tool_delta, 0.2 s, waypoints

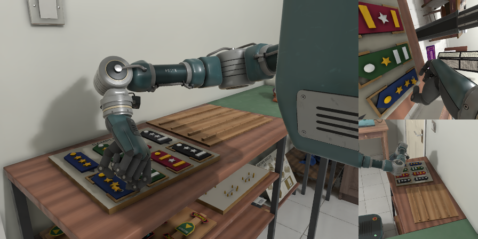R -127 289 476, -42 86 -29, 86 28 -42, 19, tips 17 23 107, 17 71 108, 6 43 74, -10 40 66, -21 39 60. Base. Camera 1175, 0 30 95, 100 1 0

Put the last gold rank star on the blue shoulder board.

R500499507502501504493t500505500i500495500m500500500l500500500 B500500500
